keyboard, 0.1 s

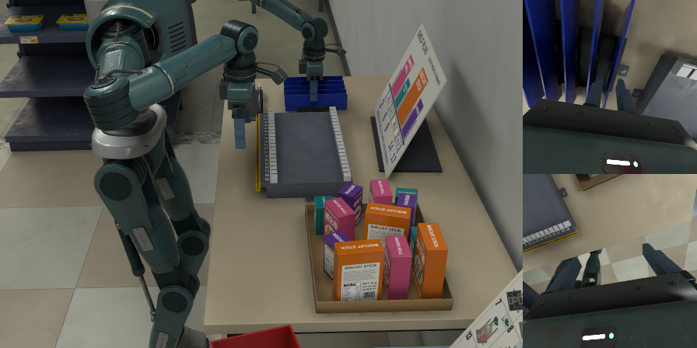R -56 685 1340, 0 100 0, -8 0 -100, 110. L 137 888 1960, 0 100 1, 1 1 -100, 24. Base. Camera 1797, -1 51 86, 100 3 0

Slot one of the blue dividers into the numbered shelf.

L> f1
